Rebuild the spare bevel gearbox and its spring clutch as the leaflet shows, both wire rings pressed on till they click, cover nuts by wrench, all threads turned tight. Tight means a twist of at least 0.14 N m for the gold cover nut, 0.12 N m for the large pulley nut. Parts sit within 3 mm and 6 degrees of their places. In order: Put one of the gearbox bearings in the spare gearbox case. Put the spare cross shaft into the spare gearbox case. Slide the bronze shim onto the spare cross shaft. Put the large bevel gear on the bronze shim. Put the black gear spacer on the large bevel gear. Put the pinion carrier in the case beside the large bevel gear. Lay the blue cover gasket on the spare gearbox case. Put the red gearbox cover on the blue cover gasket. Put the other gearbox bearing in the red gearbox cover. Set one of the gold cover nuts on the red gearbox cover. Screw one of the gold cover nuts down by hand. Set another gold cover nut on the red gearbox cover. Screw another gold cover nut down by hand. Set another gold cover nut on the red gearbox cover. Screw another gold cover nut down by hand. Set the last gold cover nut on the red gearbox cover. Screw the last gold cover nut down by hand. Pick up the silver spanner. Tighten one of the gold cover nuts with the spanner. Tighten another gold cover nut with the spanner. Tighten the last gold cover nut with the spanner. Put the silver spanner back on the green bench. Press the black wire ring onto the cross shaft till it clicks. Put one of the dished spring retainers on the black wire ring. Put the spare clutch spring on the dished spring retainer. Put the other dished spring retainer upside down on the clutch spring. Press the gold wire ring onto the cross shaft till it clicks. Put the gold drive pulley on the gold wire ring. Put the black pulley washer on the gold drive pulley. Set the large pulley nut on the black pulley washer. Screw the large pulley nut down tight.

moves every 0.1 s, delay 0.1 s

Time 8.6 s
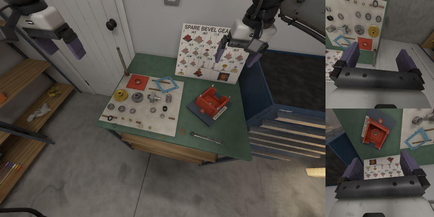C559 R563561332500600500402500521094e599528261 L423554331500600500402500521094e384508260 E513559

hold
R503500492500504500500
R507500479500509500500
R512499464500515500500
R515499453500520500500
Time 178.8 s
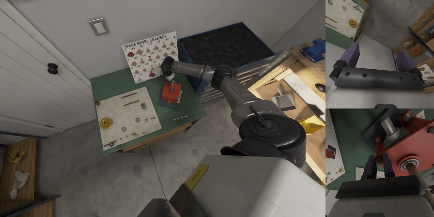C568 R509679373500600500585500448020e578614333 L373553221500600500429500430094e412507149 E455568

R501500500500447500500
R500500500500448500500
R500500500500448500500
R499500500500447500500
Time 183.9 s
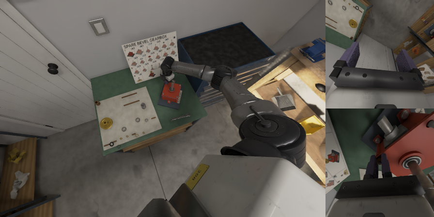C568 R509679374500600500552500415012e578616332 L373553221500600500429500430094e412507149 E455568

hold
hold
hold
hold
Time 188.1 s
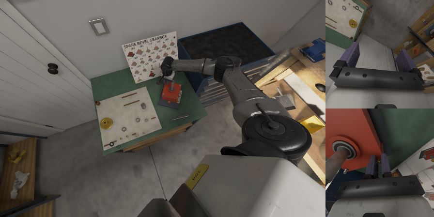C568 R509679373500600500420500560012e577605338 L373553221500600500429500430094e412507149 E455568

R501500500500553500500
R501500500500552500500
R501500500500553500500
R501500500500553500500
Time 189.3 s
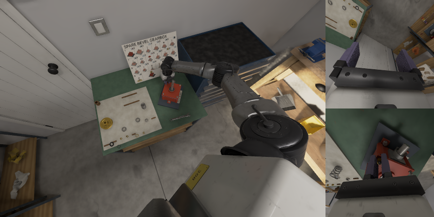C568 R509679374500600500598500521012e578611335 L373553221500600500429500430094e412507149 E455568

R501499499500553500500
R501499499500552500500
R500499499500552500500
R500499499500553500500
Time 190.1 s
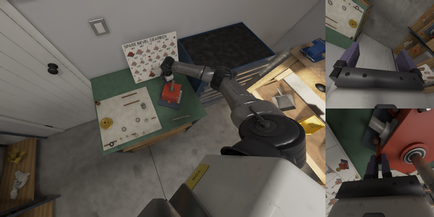C568 R509679374500600500536500407012e578616332 L373553221500600500429500430094e412507149 E455568

hold
hold
R500500500
R500500500500496500500
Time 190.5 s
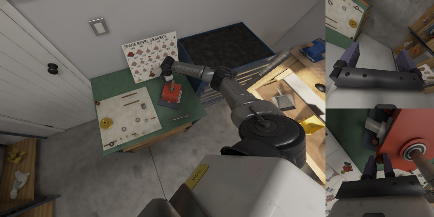C568 R509679373500600500535500406020e578616332 L373553221500600500429500430094e412507149 E455568

R500500500500479500500
R500500500500460500500
R500500501500449500500
R500500501500448500500
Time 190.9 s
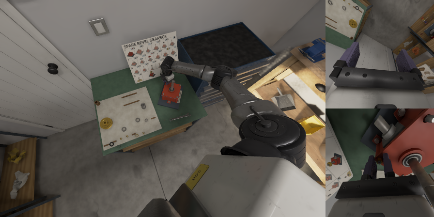C568 R509679373500600500574500433020e578614333 L373553221500600500429500430094e412507149 E455568

R500500500500448500500
R500500500500447500500
R500500500500447500500
R500500500500447500500
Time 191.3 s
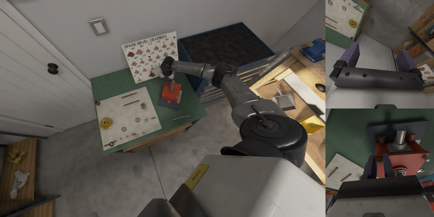C568 R509679374501600500600499502020e578611335 L373553221500600500429500430094e412507149 E455568

R500499500500447501500
R500500500499447500500
R500500500500448500500
R499500500500447500500
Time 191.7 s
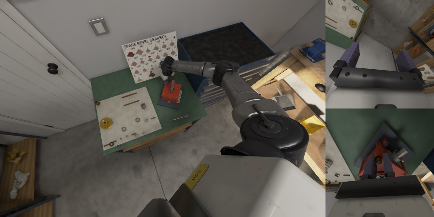C568 R509679374500600500571500571020e578609336 L373553221500600500429500430094e411507149 E455568

R501500500500447500500
R501500500500447500500
R500499500500448500500
R499500500499448500500
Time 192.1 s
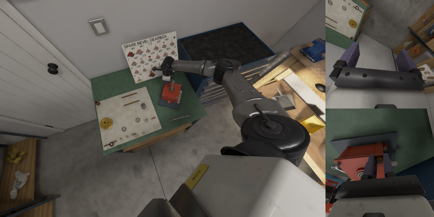C568 R509679373500600500502500600020e578607337 L373553221500600500429500430094e412507149 E455568

R499500500499447500500
R500500500500447500500
R500500500500447500500
R500500500500447500500
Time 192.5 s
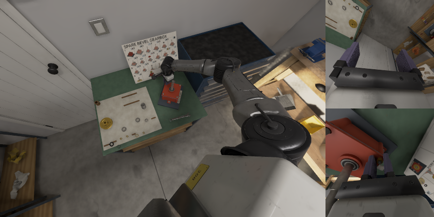C568 R509679373500600500433500574020e577605338 L373553221500600500429500430094e412507149 E455568

R500500500500447500500
R501500500500451500500
R500500500500469500500
R500499500500488500500
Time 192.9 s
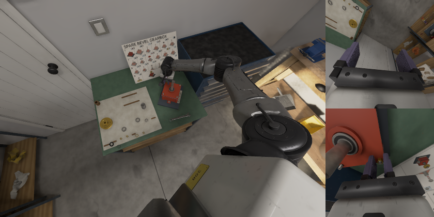C568 R509679374500600500402500519020e577604338 L373553221500600500429500430094e412507149 E455568

hold
R500500500500500500487
hold
hold
hold
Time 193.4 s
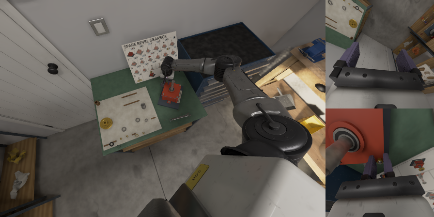C568 R509679373500600500401500516016e577604338 L373553221500600500429500430094e412507149 E455568

hold
hold
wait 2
R500500500500521500500
R501500500500542500500
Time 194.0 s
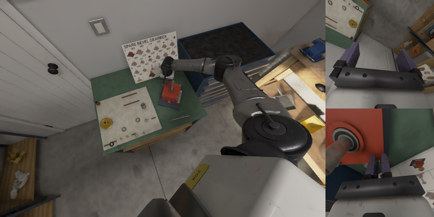C568 R509679373500600500402500519012e577604338 L373553221500600500429500430094e412507149 E455568

R501500500500552500500
R501500500500552500500
R501500500500553500500
R501500500500553500500
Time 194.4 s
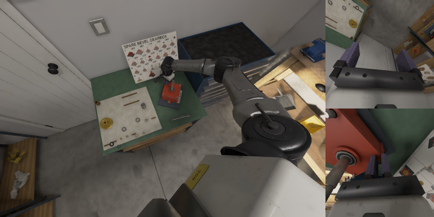C568 R509679373500600500440500580012e577606338 L373553221500600500429500430094e412507149 E455568

R501500500500552500500
R501500500500552500500
R501500500500553500500
R501500500500553500500
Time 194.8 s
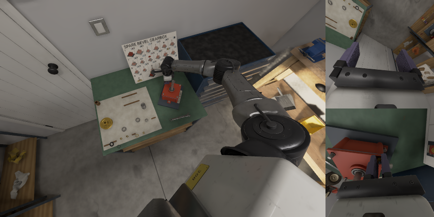C568 R509679374500600500512500599012e577608337 L373553221500600500429500430094e412507149 E455568

R501500500500552500500
R501500500500552500500
R501500500500552500500
R501500499500553500500
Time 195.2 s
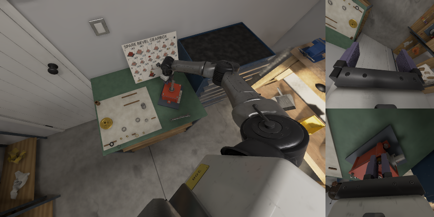C568 R509679374500600500577500564012e578610335 L373553221500600500429500430094e412507149 E455568

R501500499500553500500
R501500499500552500500
R501500499500552500500
R501500499500549500500
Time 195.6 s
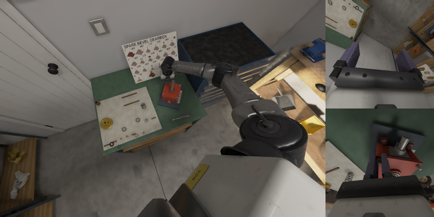C568 R509679374500600500600500494012e578612334 L373553221500600500429500430094e412507149 E455568

R501499499500532500500
hold
hold
hold
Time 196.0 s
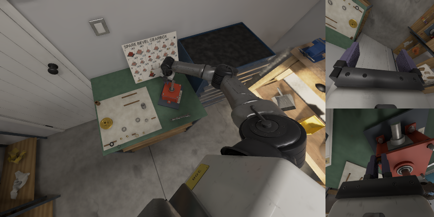C568 R509679374500600500590500457012e578614333 L373553221500600500429500430094e412507149 E455568

R500499499499500500510
hold
hold
R500499500500499500500
R500500500
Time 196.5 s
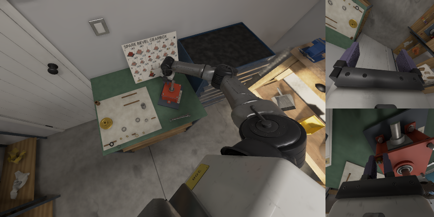C568 R509679373500600500590500457022e578613333 L373553221500600500429500430094e412507149 E455568

hold
hold
hold
R500487501
R500473501
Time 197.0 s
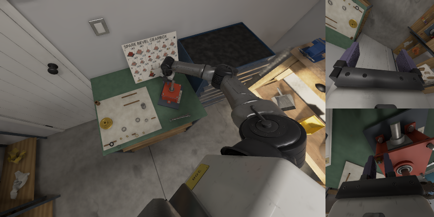C568 R509677373500600500590500457022e578613334 L373553221500600500429500430094e412507149 E455568

R500461501
R499458498500499500500
R495464488500494499500
R489473476500489499504
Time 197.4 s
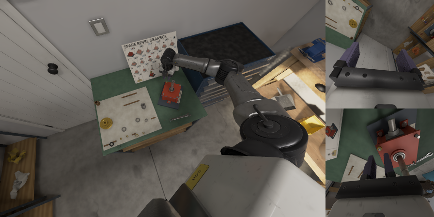C568 R509661372500600500592500460022e582607336 L373553221500600500429500430094e411507149 E455568

R483489462499483500500
R479501454499478500500
R477509449499476500500e491507499
R476510449500476500500
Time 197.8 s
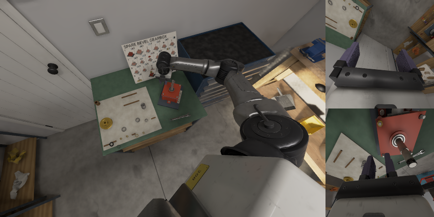C568 R500660354500600500599500488026e580608336 L373553221500600500429500430094e412507149 E455568

R478511450500477500500
R478512450500477500500
R478513450499476500500
R477514452499477500500
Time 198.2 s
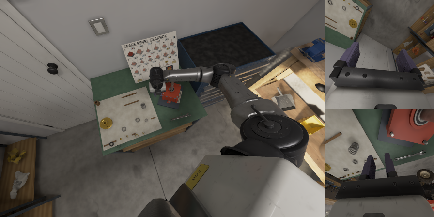C568 R491664333500600500598499522026e572613334 L373553221500600500429500430094e412507149 E455568

R478516452500477500500
R478517451500477500500
R479518452500478500500
R478519452499478500500
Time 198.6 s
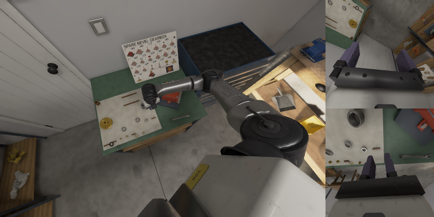C568 R482671313501600501585499553026e561620331 L373553221500600500429500430094e412507149 E455568

R478521453499478500500
R479521453500478500500
R480522454500478501500
R480522455500479501500
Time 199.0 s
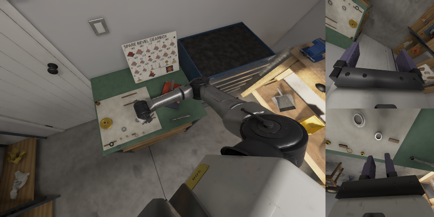C568 R473680293500600500564499577026e548627324 L373553221500600500429500430094e412507149 E455568

R483522461500482500500
R486520469500485500500
R492520482500491500500
R497519492
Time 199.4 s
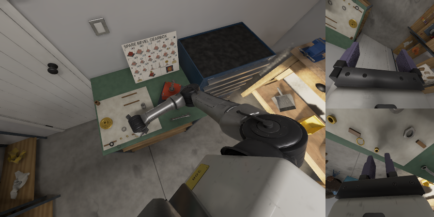C568 R467689280500600500546499589026e539632317 L373553221500600500429500430094e412507149 E455568

R500513498499499500500
hold
hold
hold
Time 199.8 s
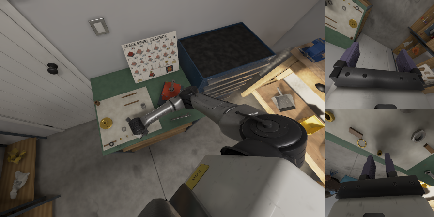C568 R467692280500600500545500589026e539633316 L373553221500600500429500430094e412507149 E455568

hold
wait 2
R500509501501502500500
R499518501
R499520500500502500500
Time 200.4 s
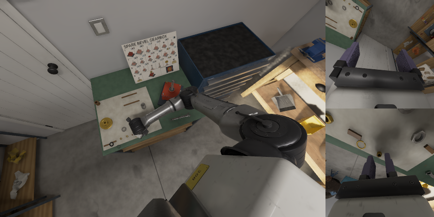C568 R467696280501600500547499589026e539634315 L373553221500600500429500430094e412507149 E455568

R499516500
R500509501
hold
R500500500
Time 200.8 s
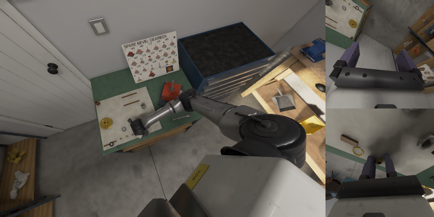C568 R466700280500600500547500588026e538635313 L373553221500600500429500430094e412507149 E455568

R500500500500500500482
hold
hold
hold
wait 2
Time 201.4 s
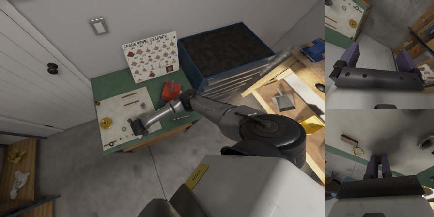C568 R466700280500600500547500588012e539635313 L373553221500600500429500430094e412507149 E455568

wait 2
R502486502
R505473506500499500500
R513466519500497500500
R522467530500496500500
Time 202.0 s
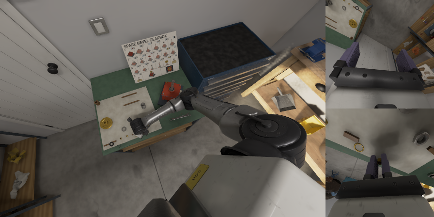C568 R468693282500600500546500589012e542632318 L373553221500600500429500430094e412507149 E455568

R529468537500496500500
R530468538500495500500
R530468538500495499500e534470527
R530469539500495499500
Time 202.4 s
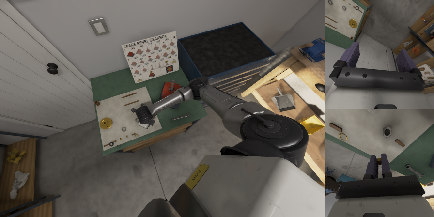C568 R479679297500600500540500592012e556621330 L373553221500600500429500430094e412507149 E455568

R530470540500495500500
R531471539499495500500
R531471540500495499500
R531472541500494499500
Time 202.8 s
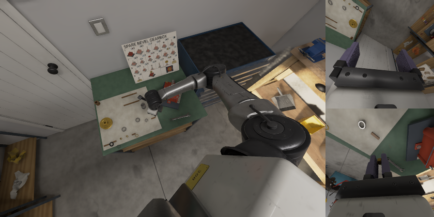C568 R492667313500600500534500594012e572608337 L373553221500600500429500430094e412507149 E455568

R531474541500494500500
R532476541500495500500
R533477542500495500500
R533478543500494500500
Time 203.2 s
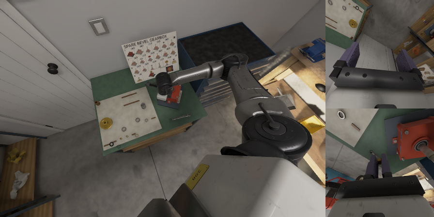C568 R506656330500600500526500597012e588597339 L373553221500600500429500430094e412507149 E455568

R534480544500494500500
R533481543500495500500
R533482543500495500500
R534483544500494499500
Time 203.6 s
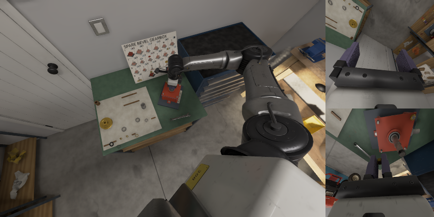C568 R520647348500600500518500598012e601587337 L373553221500600500429500430094e412507149 E455568

R534487543501494499500
R531495539501495500500
R520515526500497500500
R509535512500498500500e498505500
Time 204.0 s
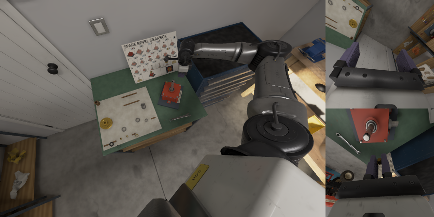C568 R533644365500600500510500599012e607583334 L373553221500600500429500430094e412507149 E455568

R502547502
R501546500
R500540499
R499531499
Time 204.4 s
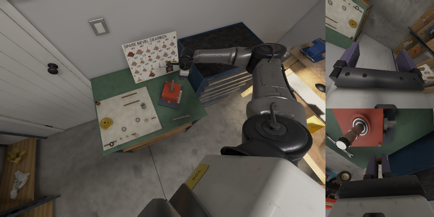C568 R535662367500600500509500600012e604589335 L373553221500600500429500430094e412507149 E455568

R499517500
hold
hold
R500500500
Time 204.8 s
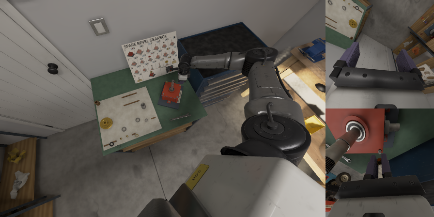C568 R534668367500600500509500600012e603591335 L373553221500600500429500430094e412507149 E455568

hold
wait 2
R500507499
R501514499
R501517499
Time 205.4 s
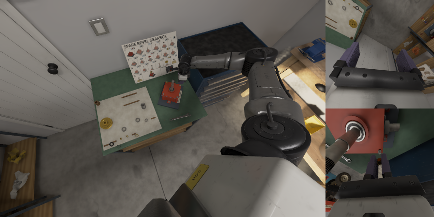C568 R534670367500600500509500600012e602592335 L373553221500600500429500430094e412507149 E455568

R500515500
R500512500
R501509500
R500505500
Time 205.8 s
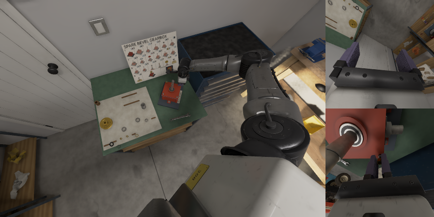C568 R535676366500600500509500600012e601594335 L373553221500600500429500430094e412507149 E455568

hold
hold
hold
R500504500
R500508500500504500500
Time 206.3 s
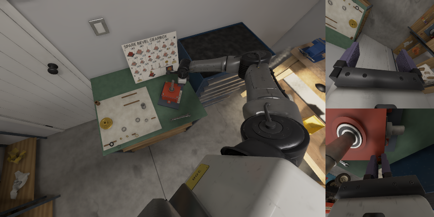C568 R535677366500600500509500600012e600595335 L373553221500600500429500430094e412507149 E455568

R500507500500523500500
R500503499500544500500
R500503499500556500500
R500503499500558500500
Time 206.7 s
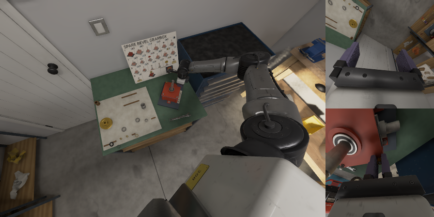C568 R535678367500600500549500587012e600596334 L373553221500600500429500430094e411507149 E455568

R500503499500558500500
R500503499500558500500e499502500
R500503499500558500500
R500503499500558500500
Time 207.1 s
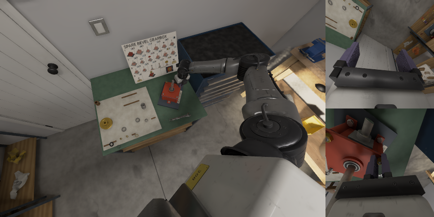C568 R535678367500600500597500523012e601597334 L373553221500600500429500430094e411507149 E455568

R500503499500558500500
R500503499500558500500
R499503499500558500500
R499503499500558500500
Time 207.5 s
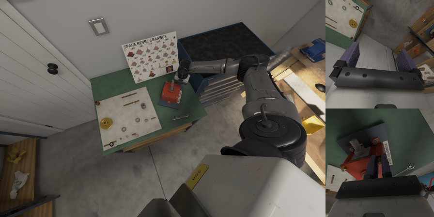C568 R535678367500600500583500444012e601598333 L373553221500600500429500430094e412507149 E455568

R499503499500558500500
R499503499500554501510e500500500
R499503499500535501508
R499503499500514500500
